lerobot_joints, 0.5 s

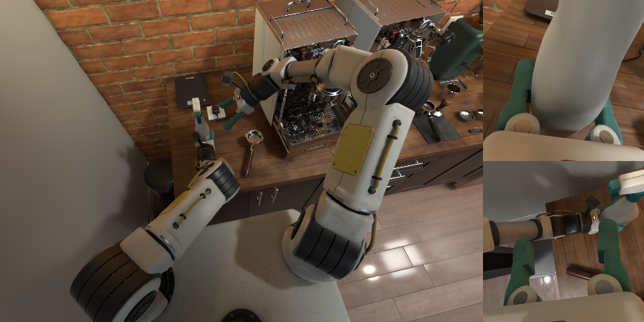R joints 40 45 47 101 22 49 72, 487 -64 340, 0 74 -67, 100 0 0, 72. L joints -49 103 -35 67 53 -42 -165, 619 25 78, 96 1 -27, 1 -100 0, 59. Torso joints 920. Camera 10 -15 904, 48 -10 -87, -20 -98 0
{"right_j1.pos": 40.3, "right_j2.pos": 45.1, "right_j3.pos": 46.7, "right_j4.pos": 101.3, "right_j5.pos": 22.4, "right_j6.pos": 49.0, "right_j7.pos": 71.6, "right_grip.pos": 100, "left_j1.pos": -49.0, "left_j2.pos": 102.6, "left_j3.pos": -35.1, "left_j4.pos": 66.8, "left_j5.pos": 52.5, "left_j6.pos": -42.0, "left_j7.pos": -164.9, "left_grip.pos": 82, "t1.pos": 919.7}

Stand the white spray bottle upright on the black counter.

{"right_j1.pos": 40.4, "right_j2.pos": 45.0, "right_j3.pos": 46.7, "right_j4.pos": 101.6, "right_j5.pos": 22.5, "right_j6.pos": 48.8, "right_j7.pos": 71.5, "right_grip.pos": 100, "left_j1.pos": -59.9, "left_j2.pos": 92.2, "left_j3.pos": -32.8, "left_j4.pos": 94.1, "left_j5.pos": 47.5, "left_j6.pos": -51.7, "left_j7.pos": -153.0, "left_grip.pos": 53, "t1.pos": 920.0}
